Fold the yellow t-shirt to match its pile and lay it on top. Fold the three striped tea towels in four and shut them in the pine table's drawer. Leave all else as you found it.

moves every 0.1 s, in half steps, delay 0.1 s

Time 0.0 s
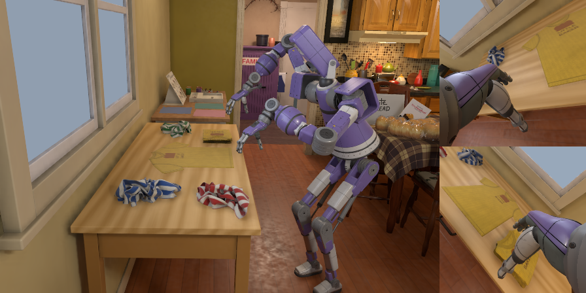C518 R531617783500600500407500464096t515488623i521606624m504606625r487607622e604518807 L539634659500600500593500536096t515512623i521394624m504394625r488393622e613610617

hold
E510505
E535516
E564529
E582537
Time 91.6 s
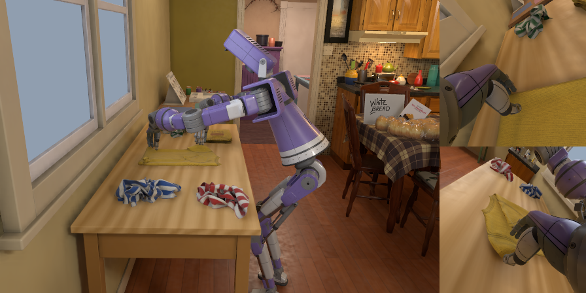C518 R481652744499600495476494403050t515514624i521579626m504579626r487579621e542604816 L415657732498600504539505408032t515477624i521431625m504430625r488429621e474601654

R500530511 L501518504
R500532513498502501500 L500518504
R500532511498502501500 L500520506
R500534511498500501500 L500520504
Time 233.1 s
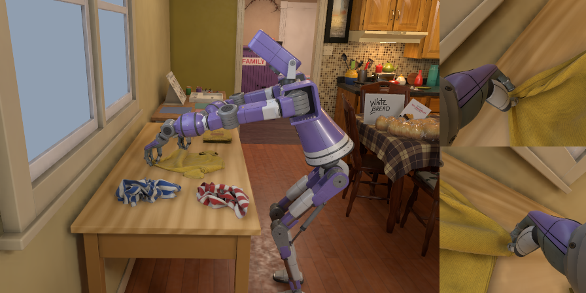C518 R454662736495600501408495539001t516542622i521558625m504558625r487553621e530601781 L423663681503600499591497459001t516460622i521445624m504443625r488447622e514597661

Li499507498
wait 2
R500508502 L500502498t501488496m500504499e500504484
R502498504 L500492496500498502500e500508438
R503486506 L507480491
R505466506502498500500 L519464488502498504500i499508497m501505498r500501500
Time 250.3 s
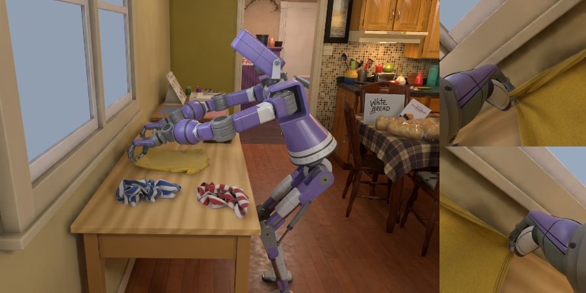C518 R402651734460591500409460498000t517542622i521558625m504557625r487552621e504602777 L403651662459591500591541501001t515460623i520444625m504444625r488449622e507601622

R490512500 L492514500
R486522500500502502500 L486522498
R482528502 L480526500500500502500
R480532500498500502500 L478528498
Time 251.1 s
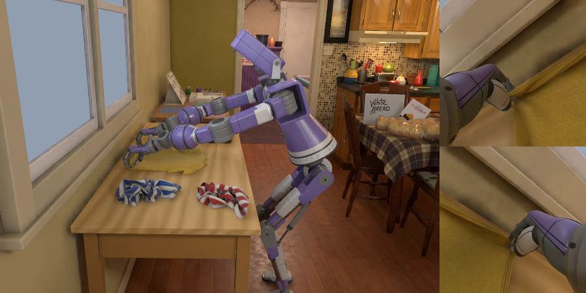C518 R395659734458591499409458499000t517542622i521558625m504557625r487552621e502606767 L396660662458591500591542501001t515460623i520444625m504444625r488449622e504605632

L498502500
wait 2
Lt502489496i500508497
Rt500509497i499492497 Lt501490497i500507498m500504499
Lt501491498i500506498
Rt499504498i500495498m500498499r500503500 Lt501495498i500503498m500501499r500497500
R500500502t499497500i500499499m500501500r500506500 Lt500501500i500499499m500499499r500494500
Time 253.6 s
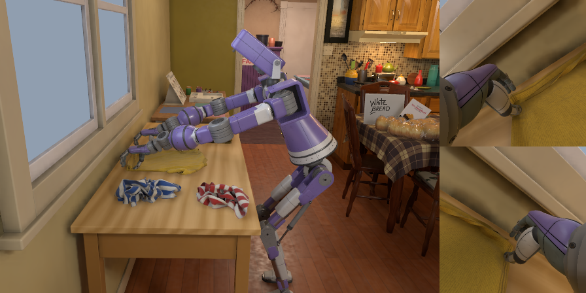C518 R395659734458591499409458499039t515520624i521574625m504574626r487574621e502606767 L396659662458591500591542501039t515480625i521426625m504426625r487426622e505605632

R504496500 L504496500t500504500m500499500
R512488500 L510488500
R520476502t500494500i500503500m500503500r500503500 L518474498t500505500i500498500m500497500r500497500
R528464502t500499500i500501500m500501500r500501500 L526464498t500501500m500499500r500498500
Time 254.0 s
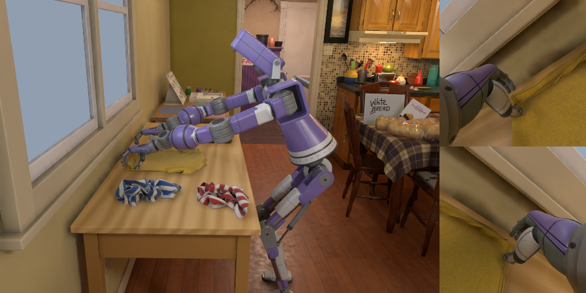C518 R397658734458591499409458499044t515516625i521575625m504575626r487575621e503606769 L398658661458591498591542502043t515483625i521425625m504425625r487425622e505605630

R532458502i500502500m500502500r500503500e509478548 L532460498t500501500i500498500m500498500r500497500e511476454
R534460501500500498500 L532460500500500498500
R534462503500500496500 L532460500500500496500i500499500
R532464502500500494500 L534464499500500494500
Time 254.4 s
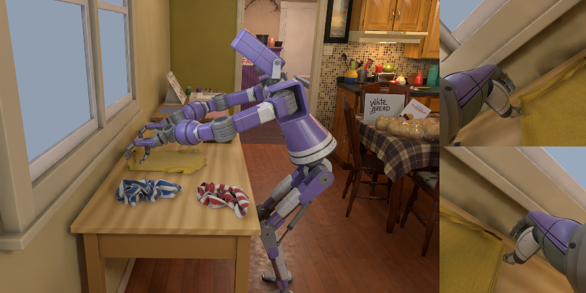C518 R404649734459591499409459499046t515516625i521577625m504577626r487578621e505602781 L405649661459591498591541502047t515484625i521423625m504422625r487422622e508600620

R534460503500500494500 L534460499500500494500
R534460501500498492500 L534462499500500492500
R536462503 L534462499500500492500
R534464505500500494500 L534464499500500494500
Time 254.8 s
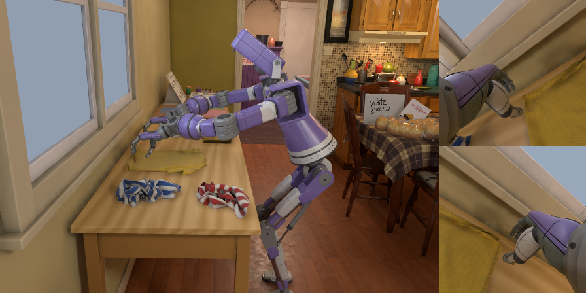C518 R411641735462593499407462498046t515516625i521577625m504577626r487579621e508597787 L412641661463593498593537502047t515484625i521423625m504422625r487422622e510596613

R530468502500500494500 L530468498500500494500
R524474502500500494500 L524474500
R514488500 L516486500
R504496500
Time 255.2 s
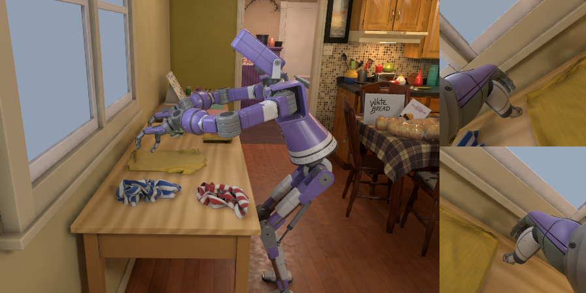C518 R417636736465594500406465498046t515516625i521577625m504577626r487579621e509595791 L418636661465594498594535502047t515484625i521423625m504422625r487422622e512593609

hold
R500500500
hold
R512500498500500498500e502494506 L510500500500502498500
R528500492500500496500e504492510 L526502500500502496500e508490484
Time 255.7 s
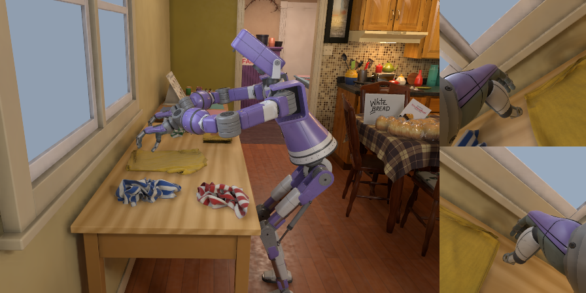C518 R417636735466594499406466498046t515516625i521577625m504577626r487579621e509594791 L418636661466594498594534502047t515484625i521423625m504422625r487422622e512593609

R550502487500500492500e508496514 L548504499502500492500
R568506483500500490500e512498518 L566504501502500490500
R578510479500500488500e514500518 L574510501500500486500
R580516479500500486500e512502514 L574516501500500486500
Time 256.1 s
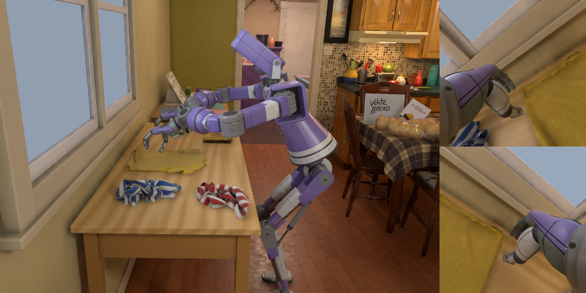C518 R430637732472596500404472498046t515516625i521577625m504577626r487579621e511594795 L431637661472596499596528502047t515484625i521423625m504422625r487422622e516591603

R578520477500500486500e510504512 L572520501500500486500
R578524477500500486500 L574526503500502484500
R578524477500500486500 L570526503500502486500
R574526479500500486500 L566526501502500486500
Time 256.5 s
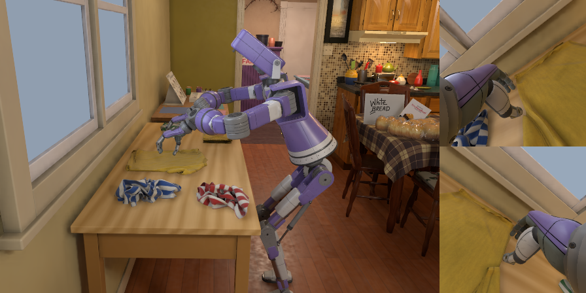C518 R447641727481598499402481499046t515516625i521577625m504577626r487579621e513595797 L446641662481598500598519501047t515484625i521423625m504422625r487422622e521592598

R572536477500500486500 L564534503502500486500
R568542477500500486500e500516494 L560542503500500488500
R564550477500500488500e500520492 L554550503500500488500
R556554481500500490500e502526490 L550554501500500488500
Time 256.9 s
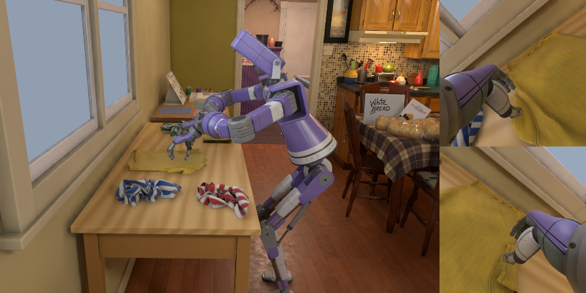C518 R460648723489599499401489499046t515516625i521577625m504577626r487579621e514598797 L457648662488599500599512501047t515484625i521423625m504422625r487422622e524594596

R548552483500500490500e504528490 L542552503500500490500
R536542487500500492500e502522492 L530542502500500494500
R520524492 L516524502500500496500
R510512498
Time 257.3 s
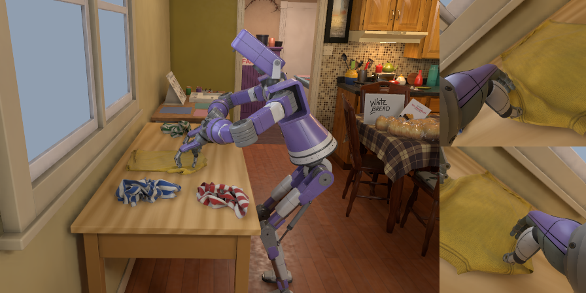C518 R469658720494600500400494499046t515516625i521577625m504577626r487579621e514603795 L465658662494600501600506502047t515484625i521423625m504422625r487422622e526598595

hold
hold
hold
R498506500 L500506500
R498512500 L500514500
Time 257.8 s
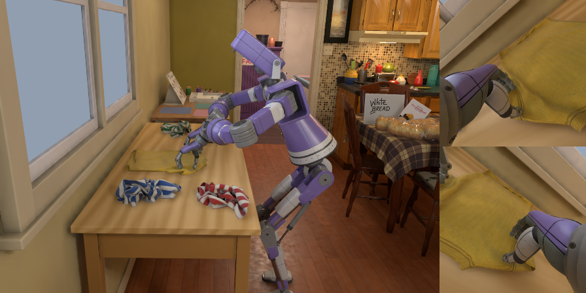C518 R470659720495600500400495499046t515516625i521577625m504577626r487579621e515604795 L466659663495600500600505501047t515484625i521423625m504422625r487422622e526598595

R500518500 L500518500
R500518500 L498518500
R500516500 L500514500
R500510500 L500510500
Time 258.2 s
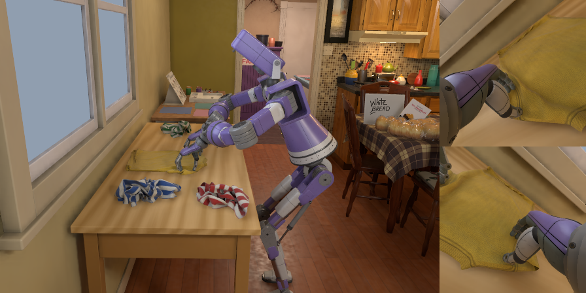C518 R470662720494600499400494499047t515516625i521577625m504577626r487579621e515606794 L466662663495600500600505501047t515485625i521423625m504423625r487422622e526600596

R500508500
hold
R504506502t501500499 L504506500t501500500
R510506506 L512506500
R516504508 L522506500t501500500
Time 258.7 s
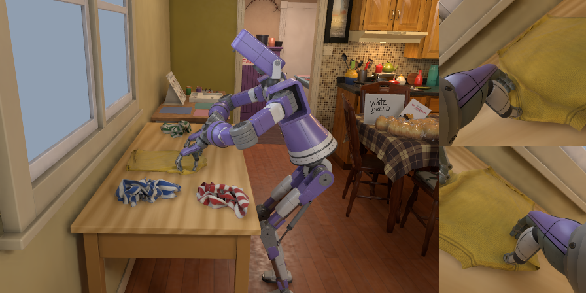C518 R470662720495600499400495499045t515518624i521577625m504577626r487579621e515606795 L466662663495600500600505501046t515483624i521423625m504422625r487421622e527600596

R524504512 L530504500m500500501
R526504512t499497501 L534504501
R528506512 L534506501t501503500
R528506512t499496501 L536506499t500504500
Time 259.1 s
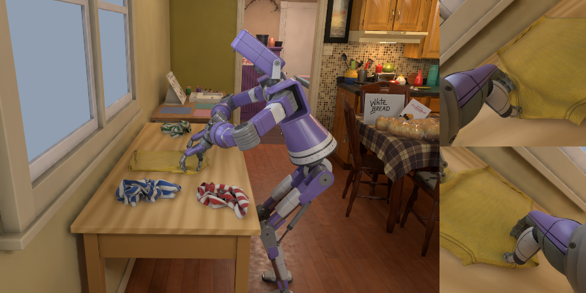C518 R474662722494600499400494499044t516518624i521577625m504577626r487579621e517606797 L471662663495600501600505501045t515482624i521422625m504422626r487421622e528601594

R530506514 L536506501
R530506514t499494501 L536506501t500505501
R528508514 L534506501t500505501
R528508514t498494501 L534506501
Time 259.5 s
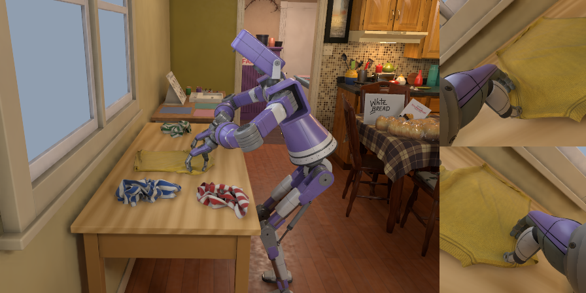C518 R480662725494600499400494499044t516518624i521577625m504577626r487579621e521607800 L479662663495600501600505501045t515482624i521422625m504422626r487421622e532602592

R530506514t498494500 L534508501m499501499
R526508512t498493500 L532508500t500505500
R520508510t498493500 L526506498t500506500
R512506508 L516506498
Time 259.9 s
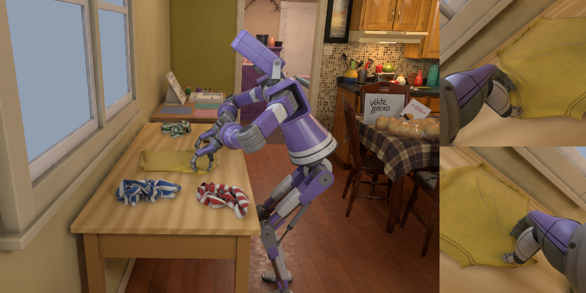C518 R485662727495600499400495499046t516517624i521577625m504577626r487579621e523607802 L484662663495600501600505501045t515482624i521422625m503423625r487421622e533602592

Rt497494501 Lm501499500
Lt499505501
hold
Rt497495500
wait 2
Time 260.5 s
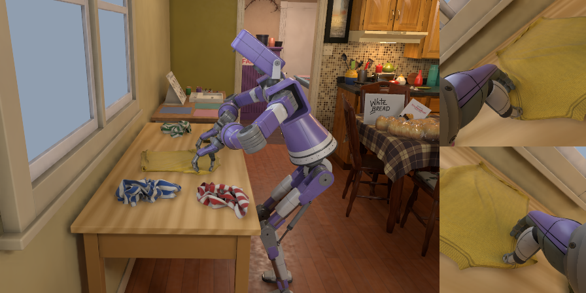C518 R486662727495600499400495499048t515515625i521577625m504577626r487579621e524607803 L485662663495600501600505501047t516484625i521422625m504422625r487421622e534602591

Rt497496500
R502504502502498500500t497495500i500502500m500502500r500501500 L502504498500502500500
R498488502502494500500 L502488502498508500500
R494468504502488500500t497493499i500503500m500503499r500503500 L500468504498514502500t498504500
R486448508502480502500t499496499i500503500m500503499r500503500 L498446510500524502500t499501499
R482442508502474502500t502499500i500504500m500504500r500504500 L498440514500532500500t500495499i500503500m500501500r500505500
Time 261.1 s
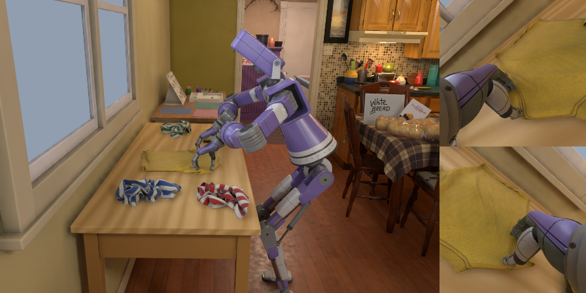C518 R485658728495600500400495493056t512509624i521580625m504580625r487580621e524603805 L485658664495600500600505494051t514488625i521422625m504422625r487421622e534599590

R476452508502472502500i500504500m500504500r500504500e508454522 L498452516500536500500t501487499i500506500m500503500r500506500
R474468508502474500500t502500500i500504500m500503500r500504500 L496470518500538500500t501498500i500501500m500500501r500501500
R472480510504474500500t501499500i500504500m500504500r500504500 L496480520500538500500t500501500i500497500m500499500r500497500e502474492
R474484510504474500500t501498500 L496484520500538500500
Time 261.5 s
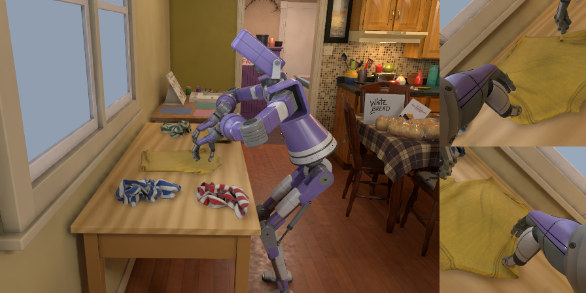C518 R480649730494600501404495474061t515509624i521584625m504584625r487585621e526595809 L485649667495600501595505469042t515481624i521426625m504423625r487425622e535593588

R472484510504474502500t500496500i500504500m500504500r500504500 L496484522500538500500
R472486508502476502500t500498500i500502500m500502500r500502500 L496486522500536500500
R470486508502476502500t500496500i500504500m500504500r500504500 L496488522500536500500
R468488508504476502500i500502500m500502500r500502500 L496490522500538500500r500499500
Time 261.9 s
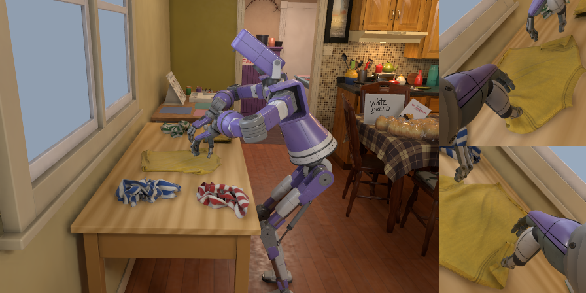C518 R474646731493600502410495457067t515506624i521588625m504588625r487589621e527591811 L484646672495600502583505445047t515484624i521422625m504422625r487422622e534590588

R468490510504474500500t500495500i500505500m500505500r500505500 L496490524500538500500
R468492508504474500500t500498500i500502500m500502500r501502500 L496490526500538500500
R466490509504474502500t500495500i500505500m500505500r501505500 L496492528500538498500
R464492507504474502500t500497500i500502500m500502500r500502500 L494492528500538498500e474486516
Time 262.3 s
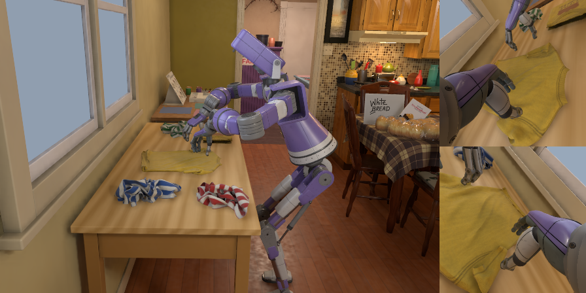C518 R467644733492600504419496441076t515502624i521592625m504592625r487593621e527589812 L483644677496600503566505425047t515484624i521422625m504422625r487421622e531588590

R462492507502474502500t500494500i500505500m500506500r500505500 L494492528502538500500e474486518
R462494507502474500500t500498500i500502500m500503500r500502500 L494494530502536500500e472488520
R462494507504474502500t500495500i500505500m500506500r500506500 L494494530500536500500
R462496507504476502500t500498500i500503500m500503500r500503500e482490486 L494496532500538500500
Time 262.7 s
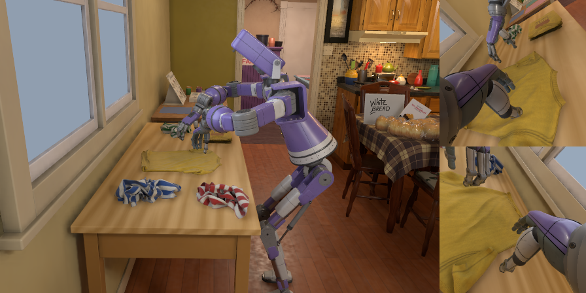C518 R461642735491599504430496429086t515496624i521597626m504597625r488597622e525587811 L482642682498600505546505412047t515484624i521422625m504422625r487421622e526586592

R460496507504476502500t500495500i500505500m500505500r500506500e480488484 L494496532500538500500
R458496507504474502500m500502500r500503500 L493498534500538500500
R456500507504474502500t500495499i500504499m500505500r500505500 L493500534500538500500
R456498507504476502500t500498499m500503500r500502500 L493498536500536500500
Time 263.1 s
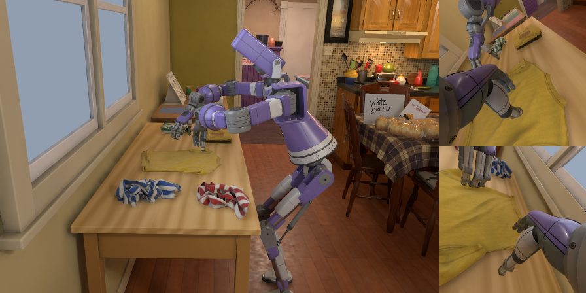C518 R451641736488599505446498416096t515491624i521603625m504602625r488603622e520585806 L481642690499600505518505402047t515484624i521422625m504422625r487421622e518586601

R464500505504480500500t500497499i500503499m500504500r500503500 L496500530500530500500
R474498504502484502500r500502500 L498500522500522500500
R486500502 L498500510
hold
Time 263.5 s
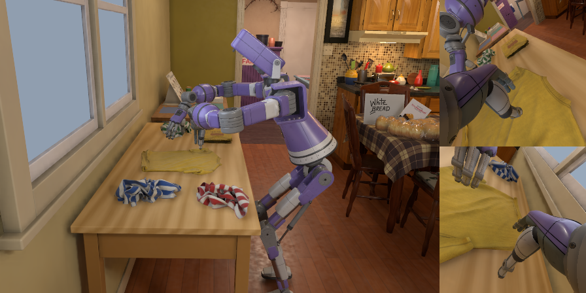C518 R445641737487599505457499410096t515488623i521605625m503606625r487606622e516586803 L480641695500600505499505400047t515484624i521422625m504422625r487421622e514588606

L500500500
hold
B500500501
B502500509
B505501524
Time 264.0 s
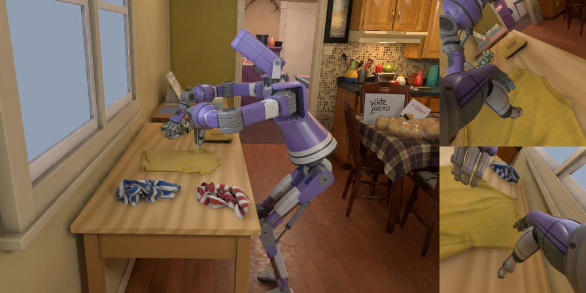C518 R444641737486599505458499409096t515488623i522606624m503606625r487607622e515586802 L480641696500600505499505400047t515484624i521422625m504422625r487421622e514588605

B509502543
B513502557
B515502566
B515503570
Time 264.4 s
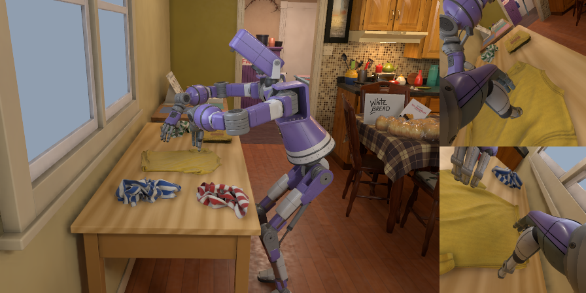C518 R437641717486599503470499405096t515488623i521606624m503606625r487607622e497586788 L478641680499600505512505401047t515484624i521422625m504422625r487421622e524588594

B515503568
B513503561
B511502550
B507501534
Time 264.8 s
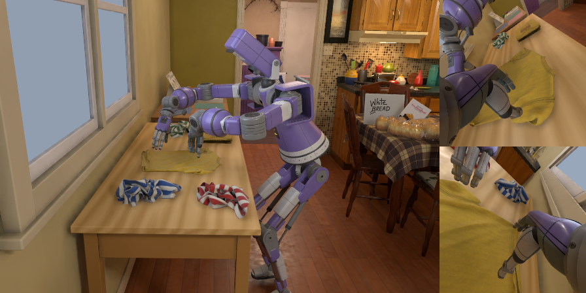C518 R431641686486599501488499401096t515488623i521606624m503606625r487607622e477586768 L478641657499600505530505405047t515484624i521422625m504422625r487421622e539588582

R501500503500500500500 B503500515
R501498503
hold
hold
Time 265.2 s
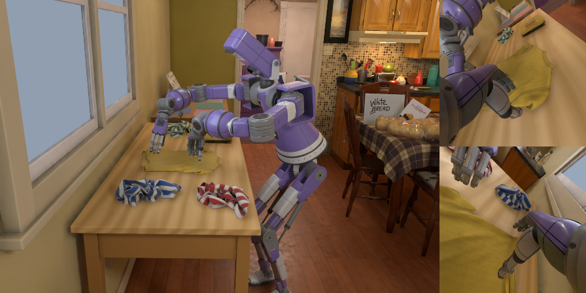C518 R430641679486599500493499400096t515488623i521606624m503606625r487607622e475586765 L479641653498600505534505406047t515484624i521422625m504422625r487421622e542588581

hold
R498508499 L501510503500502500500
R496518499499498502500 L503518508500504500500r500501500
R493532497501494503500 L504532512500506500500t500495500i500502500m500501500
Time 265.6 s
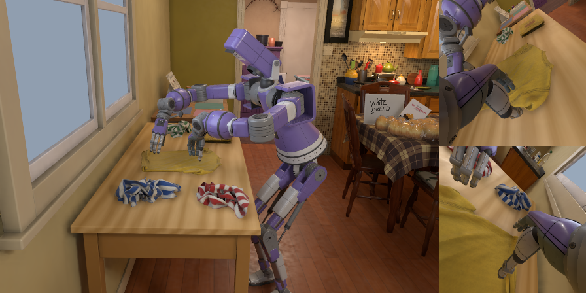C518 R430643679485599500493499400096t515488623i521606624m503606625r487607622e475587765 L479643653499600505533505406047t515484624i521422625m504422625r487421622e541589581

R491540496501494503500 L503540514500506500500t500498500m500502500r500502500
R491544494500494504500 L504544512500506500500t500495500i500503500m500501500
R491546496499494504500 L503540510502508501500t500501500i500501500m500501500
R491546496499494502500 L503538510
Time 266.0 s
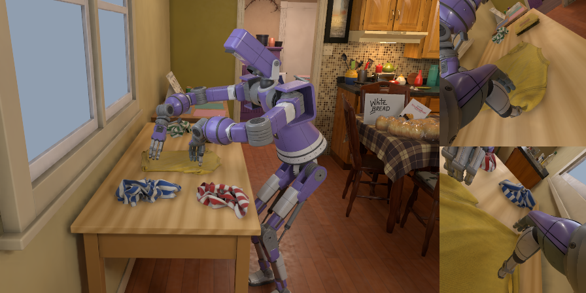C518 R428650678483599500497499400096t515488623i521606624m503606625r487607622e474590763 L479651656499600505529505404042t515481624i521425625m504423625r487423622e540593582

R491544496 L502534507500504500500i500499500
R493536497502498501500 L503526503
R494528500 L504518501
R496516500 L502510501
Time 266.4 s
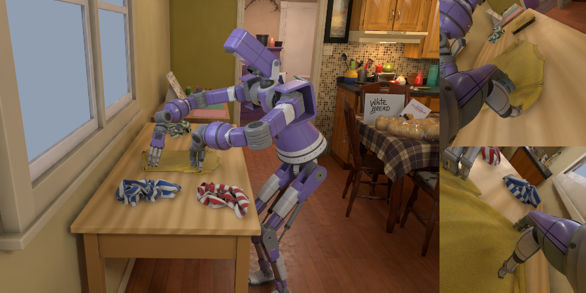C518 R426659677483598500500500400096t515488623i521606624m503606625r487607622e474596760 L480657657499600505526505404044t515483624i521424625m504424625r487423622e540597584

hold
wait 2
L500504500
L500512500
L500518500
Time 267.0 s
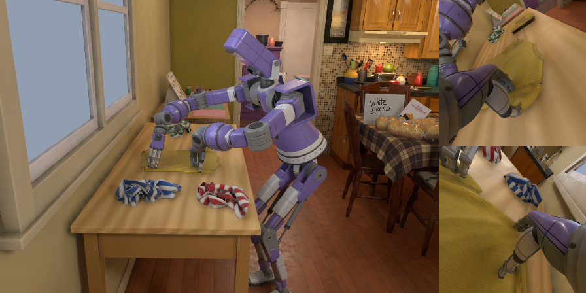C518 R426660677483598500500500400096t515488623i521606624m503606625r487607622e474596759 L480658657499600505526505404044t515483624i521424625m504424625r487423622e540598584

L500520500
L500518500
L499514502
L499510502
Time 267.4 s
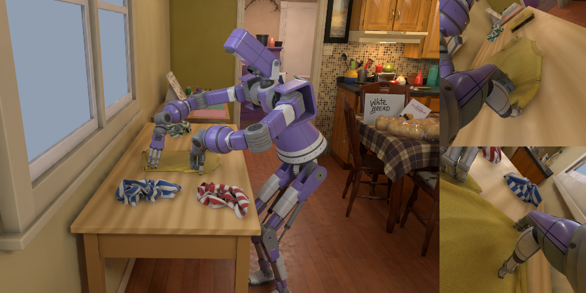C518 R426660677483598500499500400096t515488623i521606624m503606625r487607622e474596759 L480662657499600505526505404044t515483624i521424625m504424625r487423622e540600585

L500508500
L500508500t500499500i500501500r500504500
L501508503t500492499i500504499m500501500r500506500
L500506504t501485498i500508499m500503500
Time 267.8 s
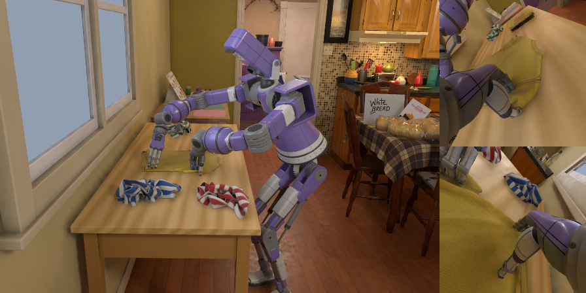C518 R426660677482598500499500400096t515488623i521606624m503606625r487607622e474596759 L480662657499600505526505404043t515483624i521425625m504425624r487426622e539600585

L500506504t501481497i500509499m500504500
L499504504t501485497i500508499m500504500r500503500
L499504504t501490498i500507499m500505500r500504500
L500506504500500500500t500494499i500506499m500505500r500505500
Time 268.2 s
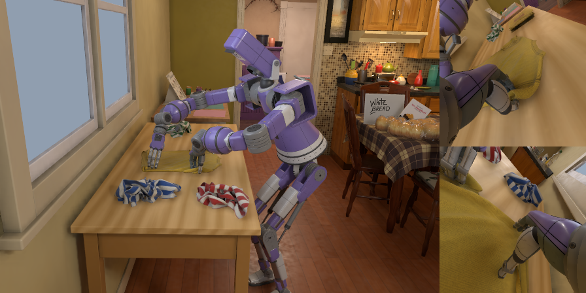C518 R426660678483598500499500400096t515488623i521606624m503606625r487607622e474596759 L480662658499600505526505404019t516465621i521434624m504429624r487430622e539600586

L500506504t500495499i500505499m500505500r500505500
Lt500496499i500504499m500505500r500504500
L499506502t500496499i500504499m500504500r500504500
L499506504i500503500
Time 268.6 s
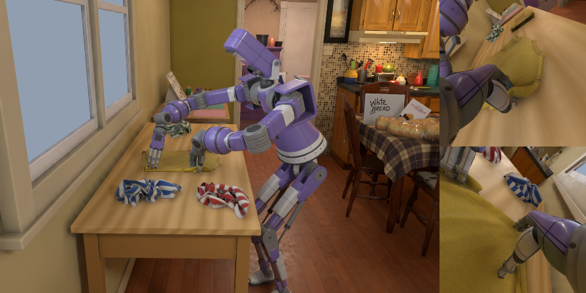C518 R426660677482598500499500400096t515488623i521606624m503606625r487607622e474596759 L479663659498600505526506404007t516460620i521440623m504436623r487436622e538601586

L499506504t500496500i500503500m500503501r500503500
L499506502t500496499i500504500m500502501
L499506502t501495499m500502501r500502500
L500506504t501494498i500505499m500502500r500503500
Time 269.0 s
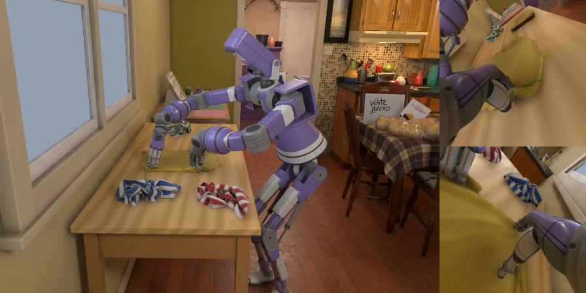C518 R426660677482598500499500400096t515488623i521606624m503606625r487607622e474596759 L479663660498600505526506404005t516460621i521441624m504439623r487439622e538601587

L500506504m500502500
Lt500493498i499506499m500502501r500502500
L499506502
Lt500492498r500501500
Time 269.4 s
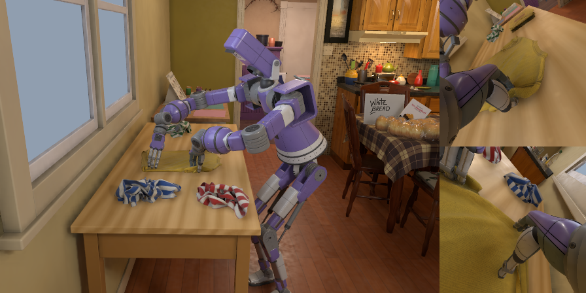C518 R426660677482598500499500400096t515488623i521606624m503606625r487607622e474596759 L479663661498600505526506404003t516460622i521442624m504442623r487442622e537601587

L500508500t501491497i500506498m500502500r500502500
L501508498t501490497i500507498
Lm500502500r500502500
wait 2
R489504500 Lt501489496
R478506500
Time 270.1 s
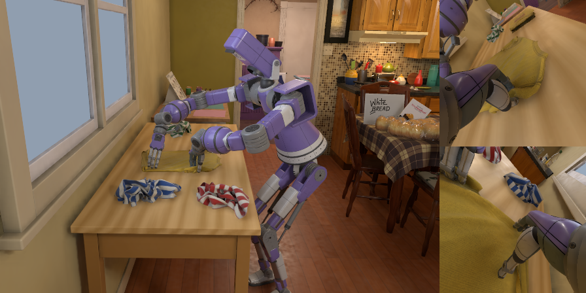C518 R425660678482598500499500400096t515488623i521606624m503606625r487607622e474596759 L479662661498600505526506404003t516460622i521442625m504442624r487444622e537601587

R464506499 Lm500503500
R453504499499498502500e493502469
R447504498500498506500e492502465 Li500508497r500502500
R447502498499500508500e494502465
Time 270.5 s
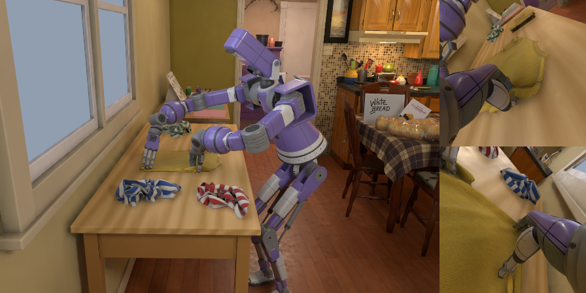C518 R417661677481598499500500400096t515488623i521606624m503606625r487607622e473597753 L479662661498600505526506404003t516460622i521442625m504443624r487444622e537601587

R447502498499500508500
R449502499501500509500
R449502499500500511500
R447500498499502513500
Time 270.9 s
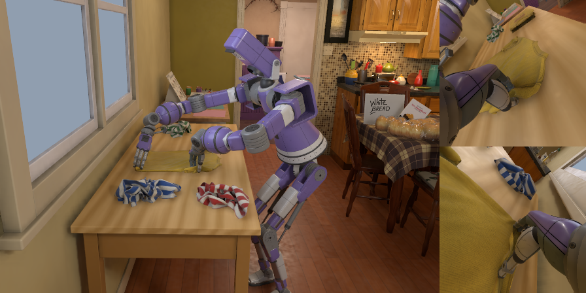C518 R406661677475597499500499400096t515488623i521606624m503606625r487607622e472599745 L479662661498600505526506404003t516460622i521442625m504443624r487445622e537601587

R447502498500500515500
R452500496500500515500t500503501i500497501m501497500r500497500
R465492495499504513500t500507502i500498501m501499500r500494500
R481480493498508506500t500511503i499496501m500498500
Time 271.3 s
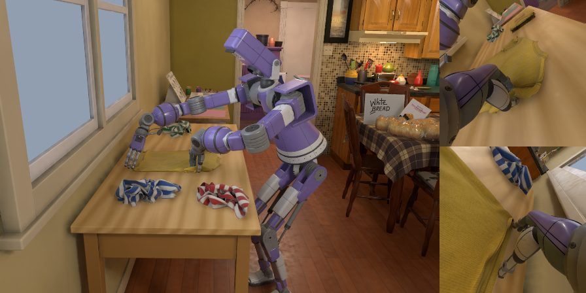C518 R396661676466594499500499400096t515491624i521604625m504605625r487604622e472599737 L479662661498600505526506404003t516460622i521442625m504443624r487445622e537601587

R498466488498508499500t500505501m500496500
R507460481498510495500t500503500i500494500m500492500r500495500
R511462478496512490500i500494499m500489500
R513470479495514485500t500503499i500493499m500494500r500493500
